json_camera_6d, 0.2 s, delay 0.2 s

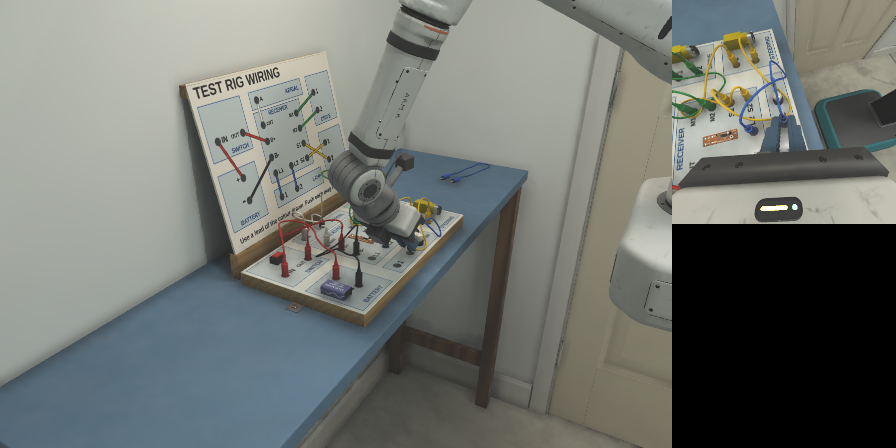R 132 33 1039, 45 46 77, 75 27 -60, 11. Base. Camera 1346, 0 -90 -43
{"arm": {"position": [0.132, 0.033, 1.039], "rotation": [0.490, -0.843, 0.224, 0.748, 0.275, -0.604], "gripper": 0.011}, "base": [0.000, 0.000, 0.000]}

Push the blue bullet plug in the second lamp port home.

{"arm": {"position": [0.131, 0.044, 1.044], "rotation": [0.491, -0.841, 0.226, 0.749, 0.276, -0.603], "gripper": 0.000}, "base": [0.000, 0.000, 0.000]}
